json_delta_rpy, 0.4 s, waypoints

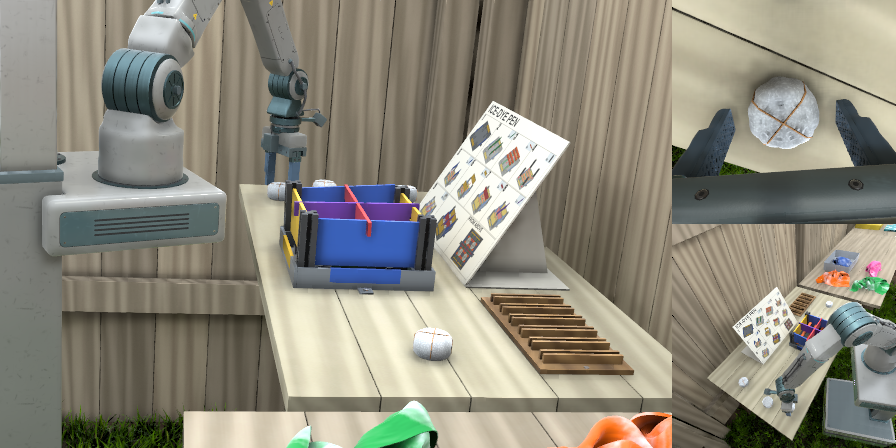R 474 264 33, -1 -1 -100, 13 -99 1, 78. Base. Camera -481 -1554 544, 50 82 -28, 86 -50 8

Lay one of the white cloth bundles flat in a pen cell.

{"arm": {"position": {"x": 0.1, "y": 0.2, "z": -9.8}, "rotation": {"roll": 0.1, "pitch": -0.1, "yaw": 0.0}}}
